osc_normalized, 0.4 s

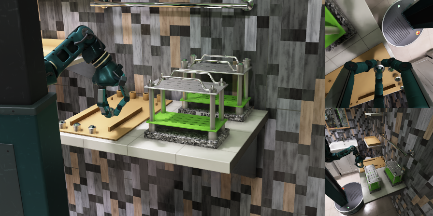R 296 -123 82, 1 0 -100, -24 97 0, 14, tips 0 -14 150, 13 8 151, -14 8 151. Base. Camera -945 -521 525, 93 18 -32, 18 -98 -3

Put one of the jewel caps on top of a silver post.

[0.196, -0.202, 0.525, 0.004, 0.003, -0.095, 0.51, 0.000, 0.047, -0.051, -0.050, -0.025, -0.082, 0.053, -0.031, -0.091, 0.000, 0.000, 0.000]
